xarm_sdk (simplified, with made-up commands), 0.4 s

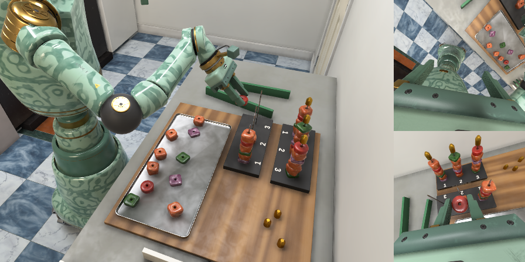R 589 -326 1015, 61 -35 -72, -50 -86 -1, 35. L 342 -67 1237, 0 0 -100, 0 -100 0, 110. Base. Camera 340 -984 1539, 12 71 -69, 98 -17 0
right.set_servo_cartesian([589.4, -326.3, 1014.7, -179.2, -44.2, -30.9])
right.set_gripper_position(273)
left.set_servo_cartesian([342.3, -67.0, 1237.2, 180.0, 0.1, 0.0])
left.set_gripper_position(850)
base.move(0.0, 0.0, 0.0)

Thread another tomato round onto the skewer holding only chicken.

right.set_servo_cartesian([629.4, -349.9, 1021.6, -179.0, -44.7, -30.6])
right.set_gripper_position(259)
left.set_servo_cartesian([342.2, -66.9, 1237.2, 180.0, 0.2, 0.0])
base.move(0.1, 0.1, 0.0)
